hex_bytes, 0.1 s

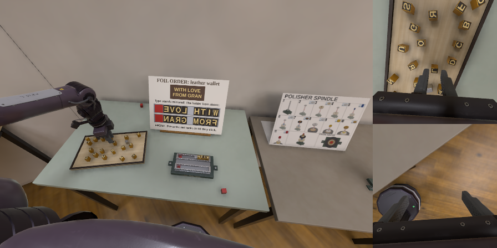R 660 568 -39, 0 100 0, 83 0 -56, 110. L -389 584 411, -1 100 0, -27 0 96, 24. Base. Head 11 49. Camera 654, 0 75 66, 100 0 0

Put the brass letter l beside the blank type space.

8008008008008008000007FE803862800800800C8C800800800800800
